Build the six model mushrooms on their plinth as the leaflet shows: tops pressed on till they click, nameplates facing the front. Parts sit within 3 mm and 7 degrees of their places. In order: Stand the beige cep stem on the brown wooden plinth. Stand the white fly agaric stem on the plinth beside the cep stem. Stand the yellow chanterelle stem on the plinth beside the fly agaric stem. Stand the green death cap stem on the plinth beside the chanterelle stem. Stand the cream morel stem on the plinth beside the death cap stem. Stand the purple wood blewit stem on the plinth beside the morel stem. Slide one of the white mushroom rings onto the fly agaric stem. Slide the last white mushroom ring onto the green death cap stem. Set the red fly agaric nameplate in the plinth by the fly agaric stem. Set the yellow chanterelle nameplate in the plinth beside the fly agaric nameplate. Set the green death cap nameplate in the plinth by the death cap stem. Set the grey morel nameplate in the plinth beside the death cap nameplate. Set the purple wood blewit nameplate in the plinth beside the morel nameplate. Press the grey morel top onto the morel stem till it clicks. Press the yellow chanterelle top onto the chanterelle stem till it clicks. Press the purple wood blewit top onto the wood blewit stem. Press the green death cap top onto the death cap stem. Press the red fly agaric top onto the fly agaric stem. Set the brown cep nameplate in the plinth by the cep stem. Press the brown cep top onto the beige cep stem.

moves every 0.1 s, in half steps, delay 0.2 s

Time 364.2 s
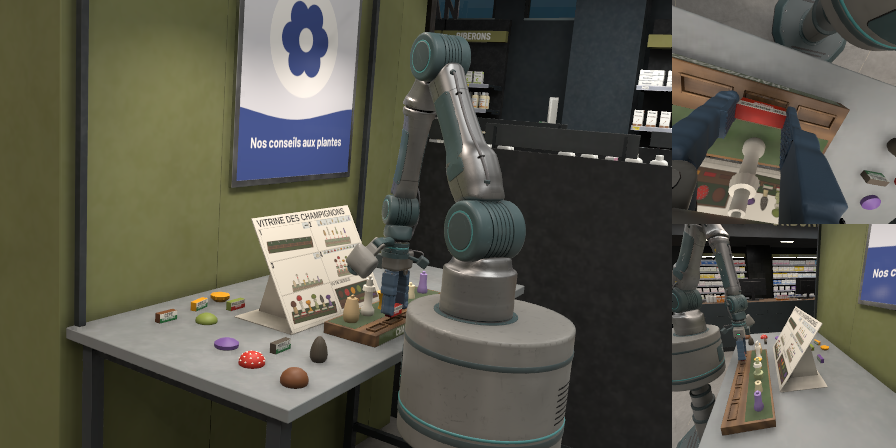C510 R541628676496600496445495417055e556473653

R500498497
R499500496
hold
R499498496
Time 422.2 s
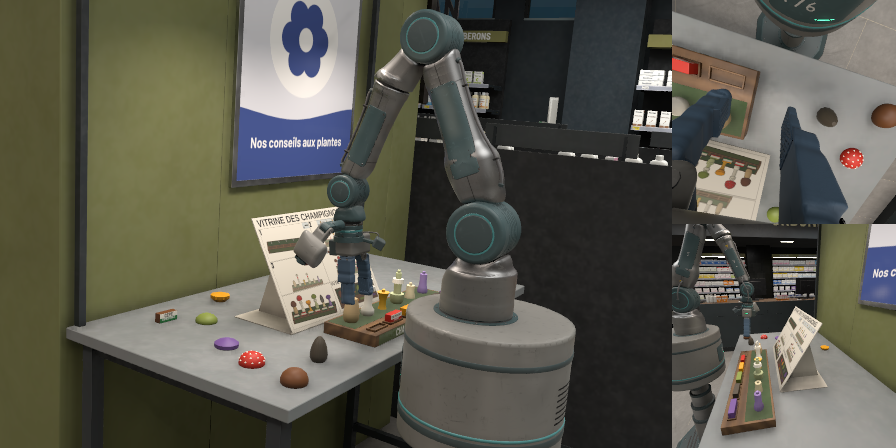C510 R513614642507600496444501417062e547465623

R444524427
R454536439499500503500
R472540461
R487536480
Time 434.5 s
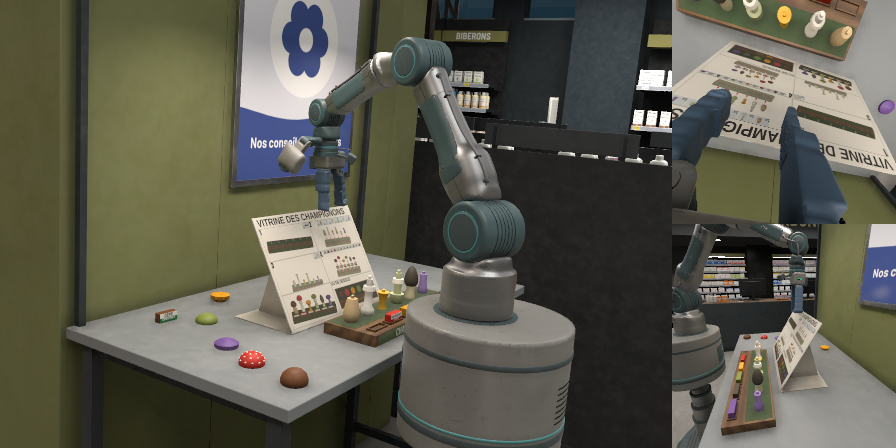C510 R497574724504600497441500419063e546476653

R398474494499490508500
R408502493500494507500
R416532493
R426560493501500504500
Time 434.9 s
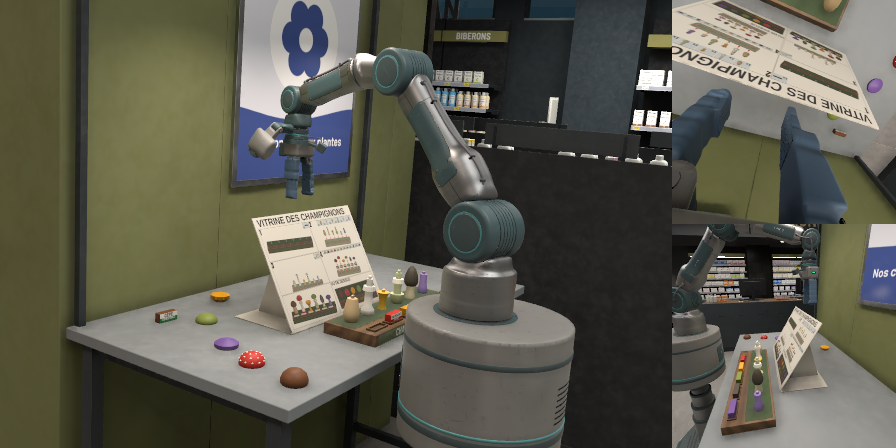C510 R475567723499600496446496416063e537482655

R432578492
R437588491501502502500
R437588492
R437590492501502502500
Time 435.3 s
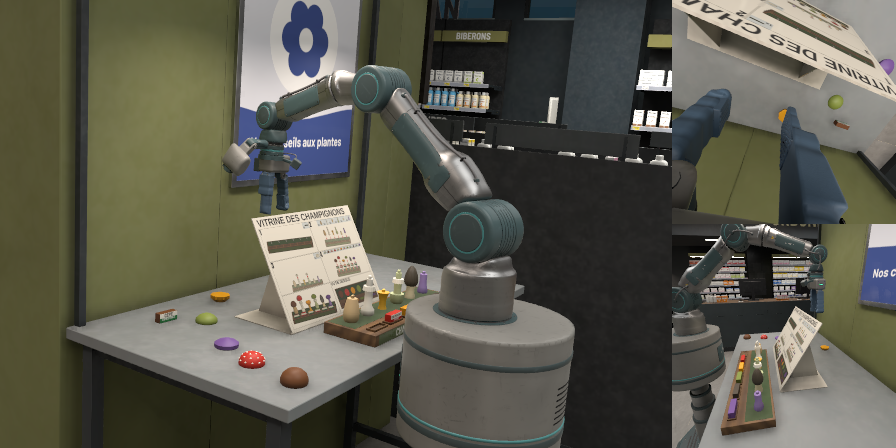C510 R456581722497600496447495415063e526492659

R440590493501502502500
R439590493501502502500
R438590491501502502500
R438590491
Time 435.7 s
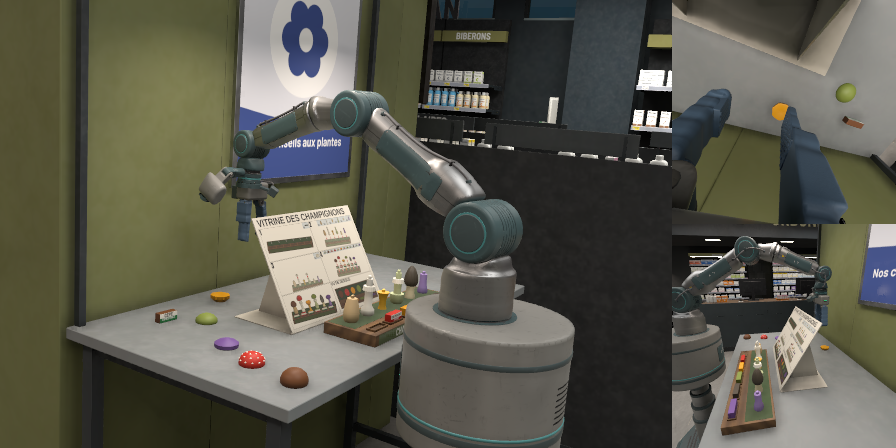C510 R443600721497600496446495416063e515506663

R441590492501502502500
R449586494
R459582494501502502500
R478566496
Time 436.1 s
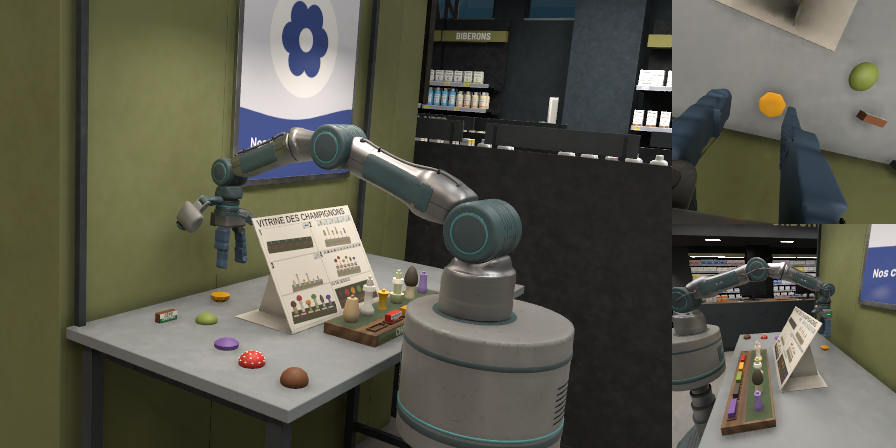C510 R429620719497600496445495417063e505526665

R494550499
R502524499
R503506498
hold
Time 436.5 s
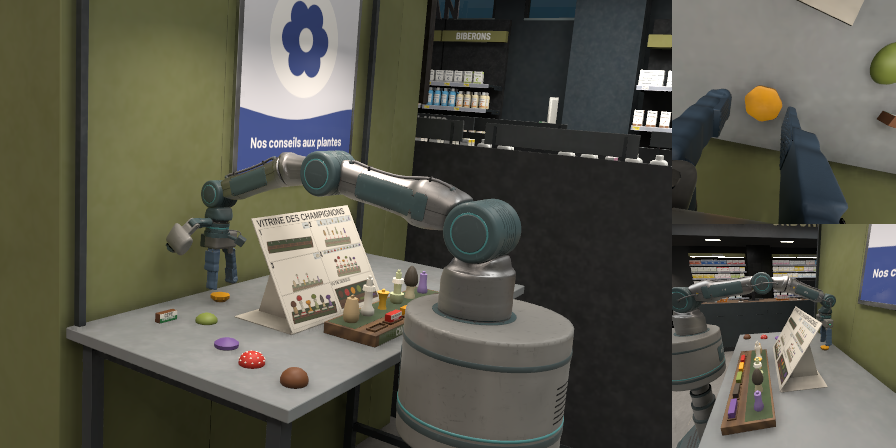C510 R425632719497600496444495417063e500542666

hold
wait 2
R505496497
hold
R505496497
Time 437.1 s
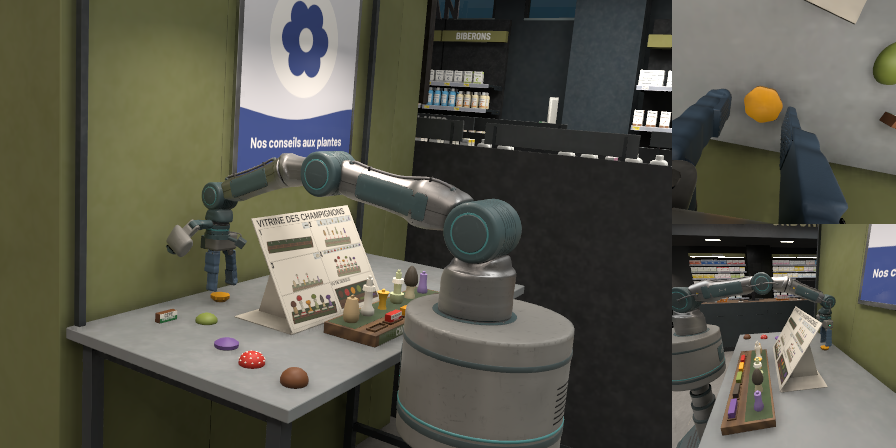C510 R425634719497600496444495417063e500542666

hold
hold
R503510498
R503524498
